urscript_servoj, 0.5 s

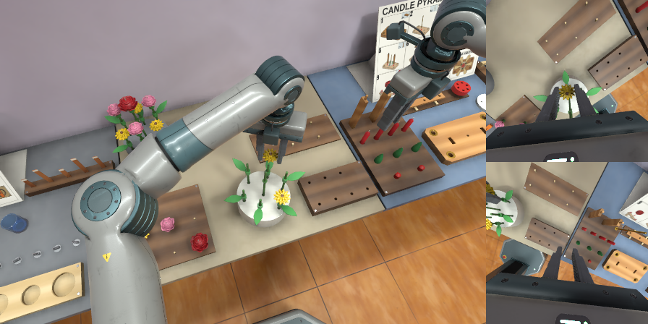R joints 123 51 -110 99 -70 93 26, 591 -344 247, 1 0 -100, 31 -95 0, 26. L joints 96 5 -84 77 94 -97 43, 631 -69 161, 0 0 -100, -50 -86 0, 38. Torso joints 595. Base. Camera 298 90 793, 47 -12 -88, -29 -96 -2
servoj([2.1405, 0.8947, -1.9198, 1.7195, -1.2220, 1.6172, 0.4562]) # right
rq_move(203) # right
servoj([1.6731, 0.0849, -1.4705, 1.3489, 1.6459, -1.6947, 0.7457]) # left
rq_move(180) # left
set_torso([0.595])
set_base([0.000, 0.000, 0.0000])

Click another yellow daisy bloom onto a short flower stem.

servoj([1.6586, 0.1028, -1.4749, 1.3908, 1.6378, -1.6851, 0.7681]) # left
rq_move(196) # left
set_base([0.000, 0.000, -0.0001])
